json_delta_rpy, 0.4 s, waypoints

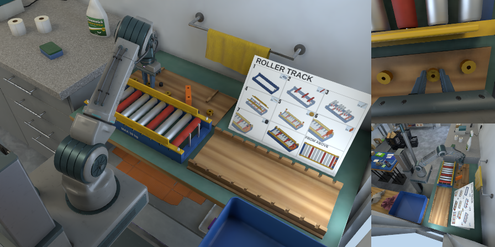R 621 233 25, 0 0 -100, 1 100 0, 29. Base. Camera -247 -539 912, 59 39 -70, 56 -83 1

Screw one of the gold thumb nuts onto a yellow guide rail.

{"arm": {"position": {"x": -0.9, "y": 1.4, "z": 24.6}, "rotation": {"roll": 0.0, "pitch": 0.1, "yaw": 3.3}, "grip": 0.00}}
